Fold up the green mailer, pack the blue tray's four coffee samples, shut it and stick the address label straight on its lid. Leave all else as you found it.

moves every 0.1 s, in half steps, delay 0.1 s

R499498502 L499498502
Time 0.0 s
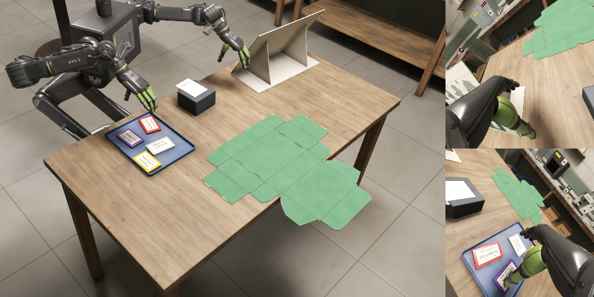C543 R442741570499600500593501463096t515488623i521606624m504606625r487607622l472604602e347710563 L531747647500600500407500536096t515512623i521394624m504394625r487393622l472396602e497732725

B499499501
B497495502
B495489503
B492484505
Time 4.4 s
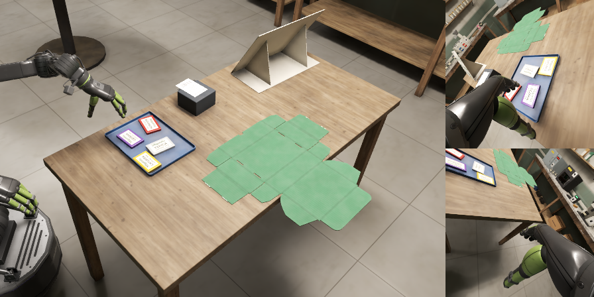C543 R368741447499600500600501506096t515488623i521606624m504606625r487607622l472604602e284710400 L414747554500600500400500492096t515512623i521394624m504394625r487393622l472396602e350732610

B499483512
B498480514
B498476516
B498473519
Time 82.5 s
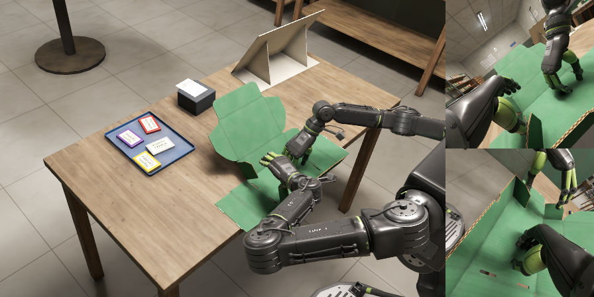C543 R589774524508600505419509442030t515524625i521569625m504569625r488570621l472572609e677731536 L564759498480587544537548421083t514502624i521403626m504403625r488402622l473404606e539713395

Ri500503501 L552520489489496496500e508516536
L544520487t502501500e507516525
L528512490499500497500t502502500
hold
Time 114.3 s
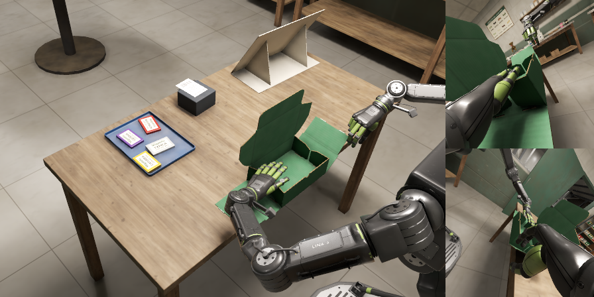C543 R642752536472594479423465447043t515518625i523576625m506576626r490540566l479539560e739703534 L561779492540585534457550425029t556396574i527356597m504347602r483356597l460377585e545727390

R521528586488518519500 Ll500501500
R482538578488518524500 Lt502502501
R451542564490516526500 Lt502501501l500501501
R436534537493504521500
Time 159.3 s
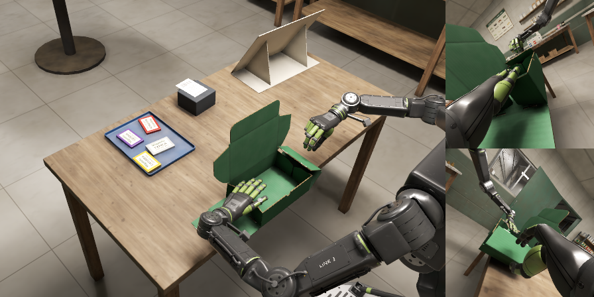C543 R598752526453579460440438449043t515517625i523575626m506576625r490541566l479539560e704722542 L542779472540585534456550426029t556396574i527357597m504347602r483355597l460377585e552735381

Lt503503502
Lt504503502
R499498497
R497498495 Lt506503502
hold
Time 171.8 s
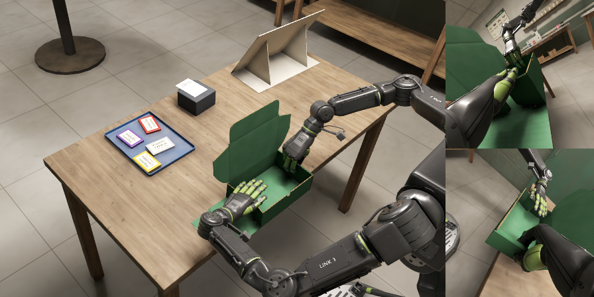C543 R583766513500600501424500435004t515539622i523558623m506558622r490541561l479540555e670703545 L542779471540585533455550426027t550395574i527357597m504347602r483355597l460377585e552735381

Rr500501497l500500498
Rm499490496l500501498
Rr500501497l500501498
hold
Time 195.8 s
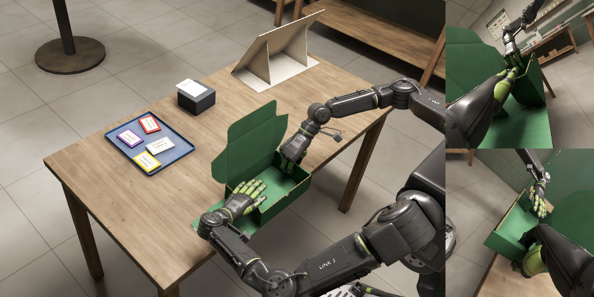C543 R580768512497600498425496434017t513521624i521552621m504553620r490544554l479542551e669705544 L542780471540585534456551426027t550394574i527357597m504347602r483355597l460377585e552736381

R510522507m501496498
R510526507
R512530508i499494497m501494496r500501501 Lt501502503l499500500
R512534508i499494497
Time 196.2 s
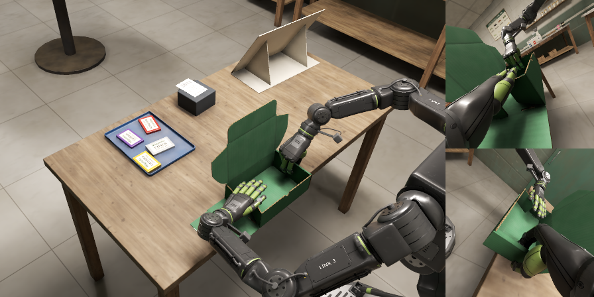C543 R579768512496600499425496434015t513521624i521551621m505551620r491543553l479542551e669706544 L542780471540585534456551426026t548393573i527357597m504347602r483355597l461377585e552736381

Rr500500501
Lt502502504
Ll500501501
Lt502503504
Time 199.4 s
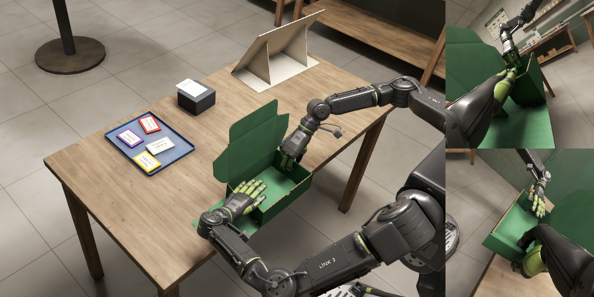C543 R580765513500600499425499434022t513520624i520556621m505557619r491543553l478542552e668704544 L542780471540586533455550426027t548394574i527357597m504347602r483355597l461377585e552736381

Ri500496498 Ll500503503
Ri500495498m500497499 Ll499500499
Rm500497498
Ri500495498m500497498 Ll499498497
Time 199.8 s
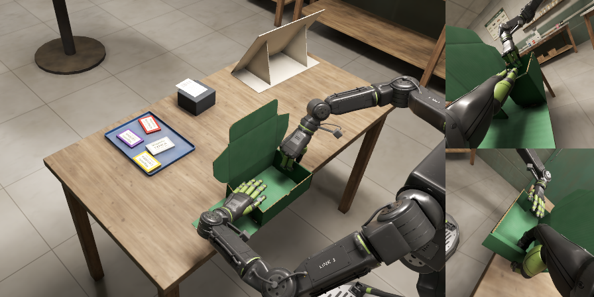C543 R580765513500600499425499434021t513520624i520555621m505555619r491543553l478542552e668704544 L542779471539586533455550426027t549394575i527357597m504347602r483355597l461379588e552736381

Rm500497498 Ll499498497
Rm500497499 Ll499498496
Rt502505500i501503502m501507505r500498504l501498504 Lt502502502l499498496
Rt502508501i503513505m501511507r499497513l501497507 Ll499499496
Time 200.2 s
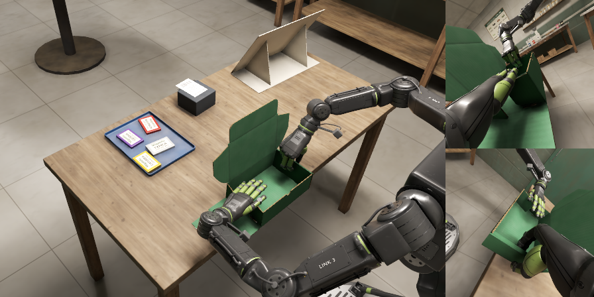C543 R580765513500600499425499434020t513520624i520554620m505555619r491543553l478542552e668704544 L542779471539586533455550426027t549394575i527357597m504347602r483355597l460378587e552736381

Rt502508500r499498512
Rt501507500i502508502m500505502 Ll500501499
Rt500508499 Ll500498496
Rt500506500 Lt502502503l500499499
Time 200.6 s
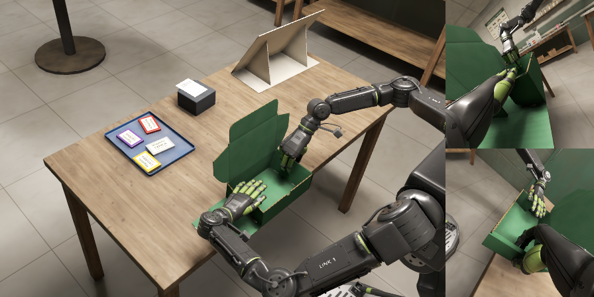C543 R580765514500600499425499434022t515529624i523567625m506566625r490540566l479539559e668704544 L542780471540585533455550426027t548394573i527357597m504347602r483355597l460377583e552736381

Rt500502500m500499500
Rt501505499i500497500m500496499r500500498l500501499 Ll500501502
Rt501508497i500496499m500495498r500500497l501500497 Ll500501502
Rr500500497l501500497 Lt502503504l500501502
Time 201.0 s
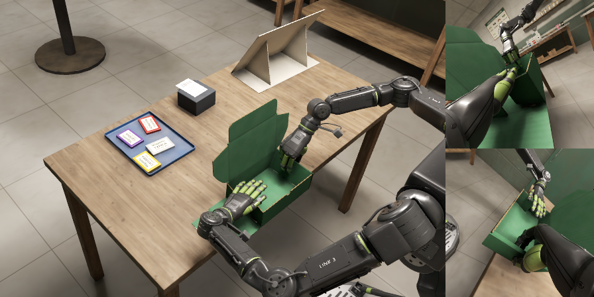C543 R580765514500600499425499434020t515531625i523566625m506565625r490540565l479539559e668704544 L542780471541585533455550425027t549394573i527357597m504347602r483355597l460376583e552736381

Rt501508498i500497500m500495499r500500497l501500497 Ll500501502
Ri500498500r500500497
Rr500500497l500500498 Ll500501502
Rt501508498r500500497l500500498 Ll500499500
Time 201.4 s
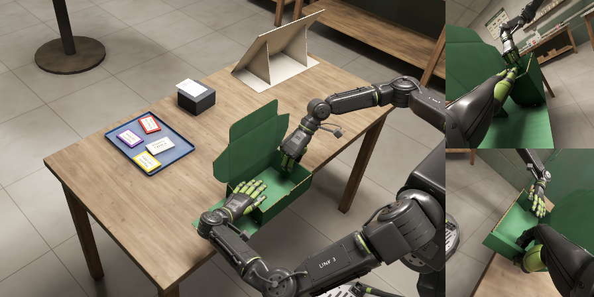C543 R581765514500600499425499434016t515532624i523563625m506563625r490540561l479539555e668704544 L542780471540585533455550426027t549394574i527357597m504347602r483355597l460377584e552736381

Rm500498499l500500498 Lt502503504l500500501
Rr500501497l500501498 Ll500501502
hold
Rl500501499 Ll500503503
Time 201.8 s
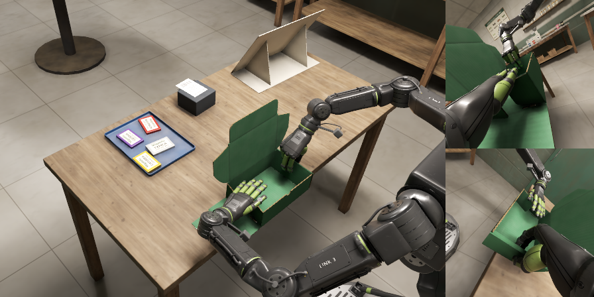C543 R581765514500600499425499434016t515532624i523563625m506563625r490540558l479540553e668704544 L542780471540586533455550426027t549394574i527357597m504347602r483355597l460376585e552736381

Rr499501499l500501499 Lt503503503l501504503
R503498499488500513500 Ll500502502
R506500502470500530500r500501499l500501499 Ll500499498
R509502505460500542500r500502499
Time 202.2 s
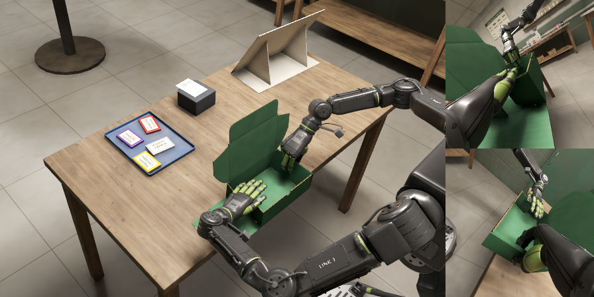C543 R581765514496600496425495434016t515532624i523563625m506563625r490541557l478541552e670705544 L542780471540585533455550426027t549394574i527357597m504347602r483355597l461379587e552736381

R511504506458500546500e568590484
R507504504471502533500e543562484 Ll499499499
Rm500497499 Lt502502503l499498499
R497502497497500503500t502504499i500498500
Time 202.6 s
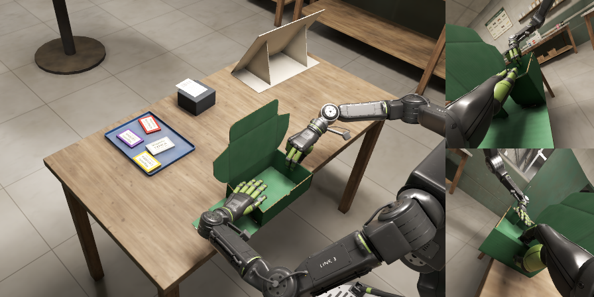C543 R582765515469590471432457440014t514535623i523564625m506563625r490543556l478542551e683721542 L542780471540586533455549425027t549394574i527357597m504347602r483355597l460378585e552736381

Ll500501501
Lt502503503l500501500
Rt502506499i499498499 Lt503503503
Rt503517494i499493497m499492496r500500501l501500501 Lt505504503l500501501
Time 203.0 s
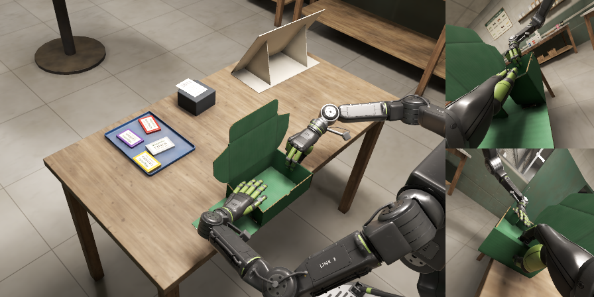C543 R581765515468590470432456441014t515534623i524563625m506563625r490543556l478542551e684722542 L542780471540586533455550426027t550394574i527357597m504347602r483355597l460377584e552736381

Rt505529487i498487495m499486493
Rt505533483i498485494m499484492
Lt503503503l500501502
Rt505529485m499486494r500500499l500500499 Ll500502502
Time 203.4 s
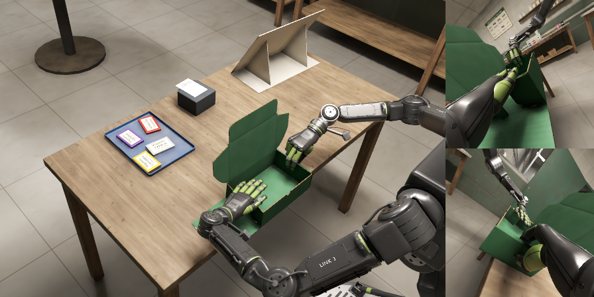C543 R582765515468590470432456441005t515539622i523559623m506559623r490543557l479542552e684722542 L542780472540586533455549425028t551395574i527357597m504347602r483355597l460377585e552736381

Ri498487495 Lt502502503l500501501
Lt502502503
Rt506529485 Lt501502503
Ll500501501
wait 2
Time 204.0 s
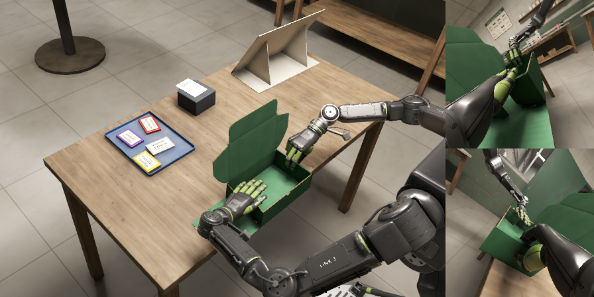C543 R582765515468590470432456441005t514539622i522558623m505559624r490543556l478542551e684722542 L542780471540586533455549426027t549394574i527357597m504347602r483355597l460378586e552736381

Ll500499500
hold
R499500496 Lt502502503
R501502498 Lt501502503l499501501
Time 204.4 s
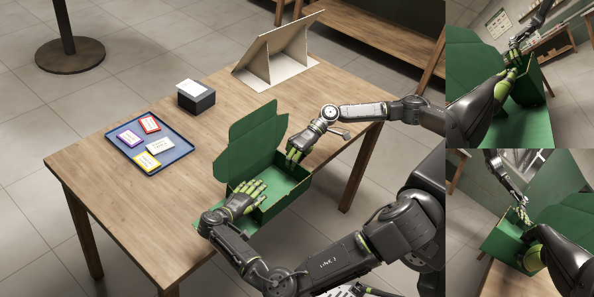C543 R582765515468590470432456441005t514539622i522558623m505559624r490543556l478542551e684722542 L542780471540586533455549426027t549394574i527357597m504347602r483355597l460377585e552736381

R501506498 Lt501502503
R501510496
R501514496
R501518496
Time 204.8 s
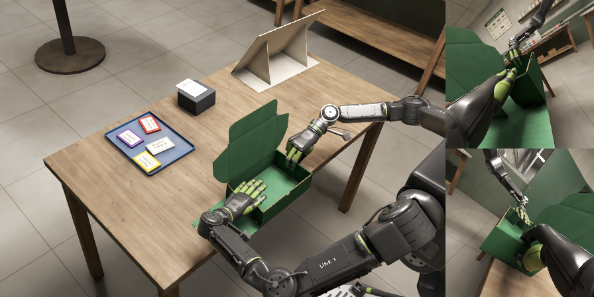C543 R582765515467590470433455441004t514540622i522559623m505559624r490543556l478542551e684722542 L542779471540586533455550426027t549394574i527357597m504347602r483355597l460378586e552736381

R501522496t506527486m500485492 Lt502503503l500500499
R499524496
R499524496
Rt505528486i499487495m501485493 Lt503502503l500499498
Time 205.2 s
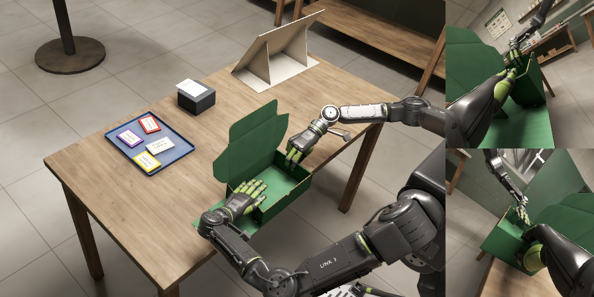C543 R582766515467589470433455441004t514541621i522560624m504560624r490543556l478542551e684723541 L542779471540586533455550426027t547394574i527357597m504347602r483355597l460378587e552736381

Lt503502502l500499497
Ll500499497
Ll500498496
Lt503502502l500498496
Ll500497495
R500524494504500495500 Ll499497494
R500526494507500492500 Ll499497493
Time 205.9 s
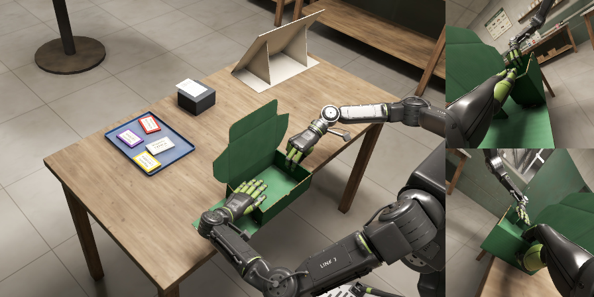C543 R582766516467589470433455441003t514543621i524561624m504561624r490543556l478542551e684723541 L542779471540586533455549426027t547394574i527357597m504347602r483355597l461378586e552736381

R498526493511498487500 Ll499497493
R496526492511498485500 Ll499497493
Ll500499498
Ll500502504
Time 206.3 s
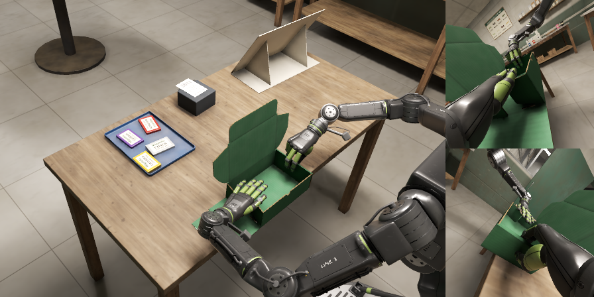C543 R582766516472593475430463439003t515544620i524561624m504561625r490542555l478542551e683720543 L542780471540586532455549425026t547393573i527357597m504347602r483355597l459374578e552736381

Ll501504507
Ll500502505
Ll500501503
Ll500502503
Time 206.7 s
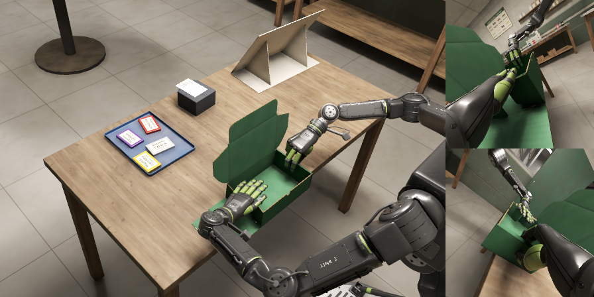C543 R582766516472593476430463439003t515544621i524561624m504561625r490542555l478542551e682720543 L542780471540586532455549425026t547394573i527357597m504347602r483355597l460375583e552736382

Rt504523488i497486495m501485493 Ll500502502
R500528494t504522489i498487495
R501528496t504521490i498488496m501486494 L502524494500500500500t503503504l500501501
Rt504520490 Ll501502502
Ri498488496
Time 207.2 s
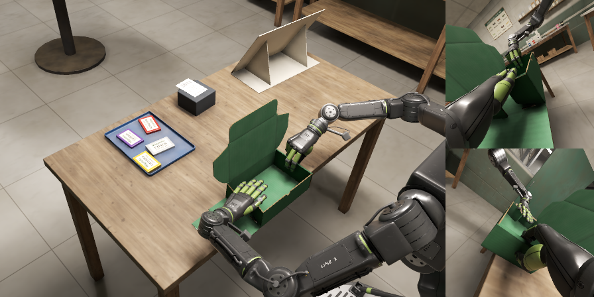C543 R582766516472593476430463439003t515544620i524562624m506562625r490542555l478542551e683720543 L542780471540586533455549425027t548394574i527357597m504347602r483355597l460377585e552736381

Rt503519491m499487494
Ll500501501
hold
Rt500495500i500499500m500499500l501500500
Rt499487500i500499500
Ri500499500m500499500
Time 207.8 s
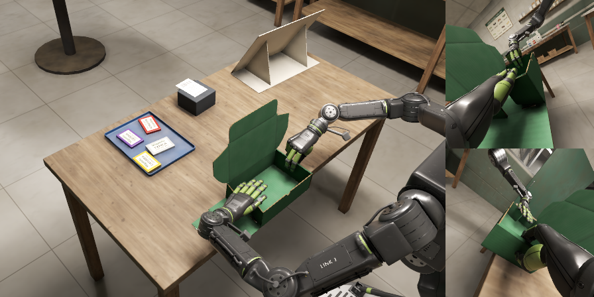C543 R582766516472593476430463438004t515543620i524562625m506562625r490542555l478542551e683720543 L542780471540585533456550425027t548394574i527357597m504347602r483355597l461379587e552736381

Rt499486500i500499500 Lt503503503l499500500
Rt499494501
Rt500500501 Ll500499500
Rr500501500 Ll500499499
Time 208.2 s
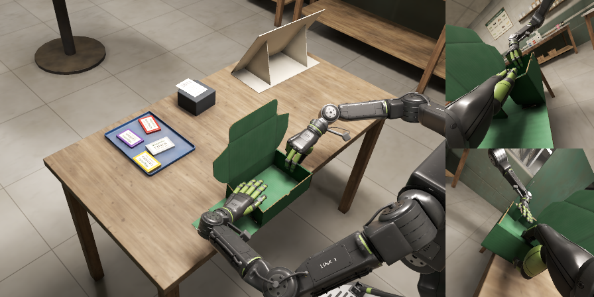C543 R582767516471593477430463438019t514529620i524563625m506563625r490542555l479542550e683720543 L542780471540585533456550425027t548394574i527357597m504347602r483355597l460379586e552736381

Rt500503500r500501500 Lt503502503l500499499
Rr499500500 L504526493
Rr500499500
Lt501502502
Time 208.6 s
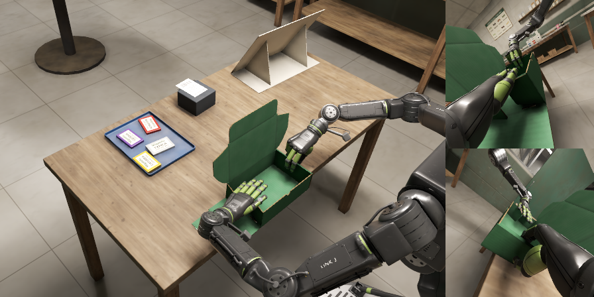C543 R582767516471593477430463438017t514531621i524563625m506563625r490542555l479542550e683720543 L542779471540585533455550426027t549394575i527357597m504347602r483355597l460378587e552736381

Rr500501500 Lt502502502l499498498
Rr500501500
Ll500498497
R503528497 Ll500499498
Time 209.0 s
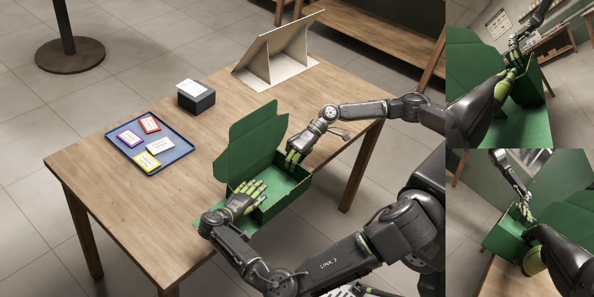C543 R582767516471593477431463438017t514531621i524563625m506563625r491542555l479542550e683720543 L542780471540586533455550426027t548394574i527357597m504347602r483355597l460377585e552736381

R503530497 Lt503503503l500499498
Ll500501500
Lt504503503
Ll500501500
Lt504503504l500501501
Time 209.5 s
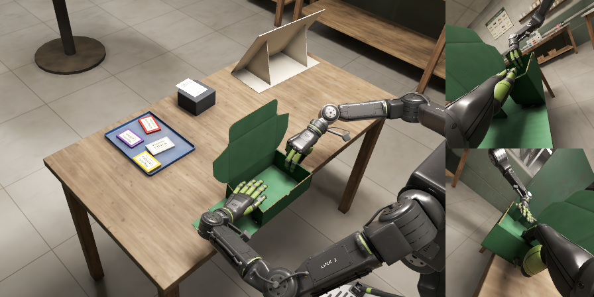C543 R582767516471593477431463438017t514531621i524563625m506563625r491542555l479542550e683720543 L542780471541585533456550425027t549394574i527357597m504347602r483355597l460377583e552736381

Ri497492499m499490498 Lt504503504
Ri497485494m499485493 Lt504504504
Rm499487493 Lt503504504l500501502
hold
Lt506505504l501502502
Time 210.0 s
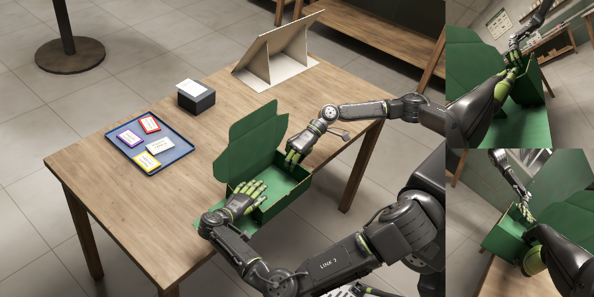C543 R581767515471593477431463438013t514531621i522559624m504559625r491541554l479542550e683720543 L542780471541585533456550425027t550394574i527357597m504347602r483355597l460377584e552736381

Lt506504504
Ll500501502
Ll500499501
Lt505505503l500500501
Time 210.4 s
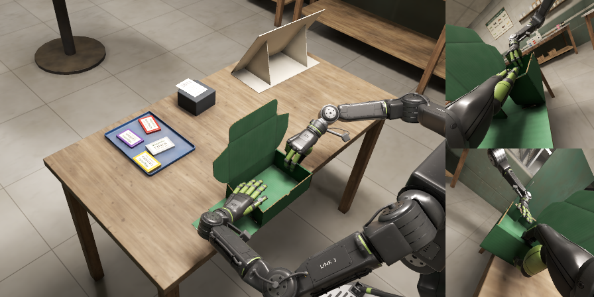C543 R581767515470593477431462439012t514531621i522558624m504558624r491541553l479542550e683720543 L542779471541585533456550425028t552395575i527357597m504347602r483355597l461379586e552736381

Lt504504503l500499499
Lt507505503l500501501
Lt506504503l499499499
Lt505503503l499499499
hold
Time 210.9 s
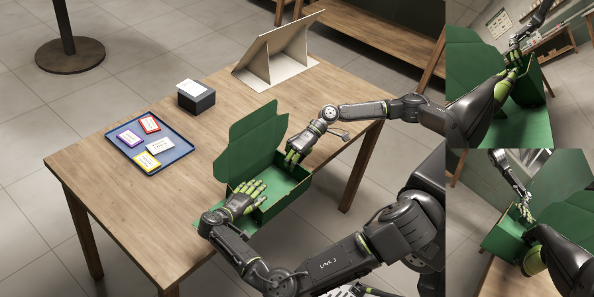C543 R581767515470593477431462439012t514531621i522558624m504558624r491541553l479542550e683720543 L542779471540585533456550425028t551395575i527357597m504347602r483355597l460377585e552736381

R506532500499498491500 Ll499500499
L504526495t505504503
R507534498498498493500 Lt506504502l500501500
Lt506505502
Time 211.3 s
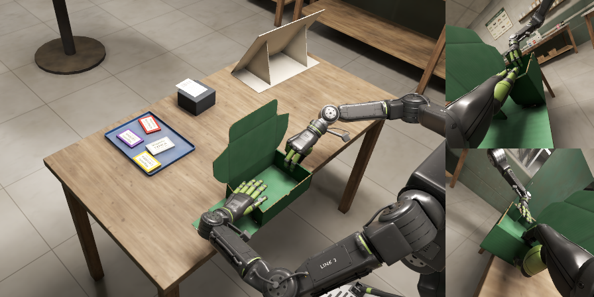C543 R581767515470592476431462439012t514531621i522558623m504558624r491541553l479542550e683720542 L542779471540585533455550425028t552395575i527357597m504347602r483355597l460377586e552736381

R507534498 Lt506504502
Lt505503503
Lt506504503
Lt503502502l499498497
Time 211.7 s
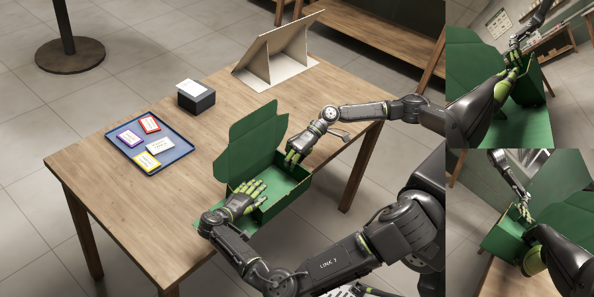C543 R581767515469592476431461439012t514531621i522557623m504558624r491541553l479542550e683721542 L542779471540586533455550426028t553395574i527357597m504347602r483355597l460378587e552736381

Lt503503502
Lt502502502l499498496
Ll499498496
Lt502502502l499497495
Lt501502503l499497494
L506522495l499497493
L506518495t501501503l499497493
L503514497l500497493
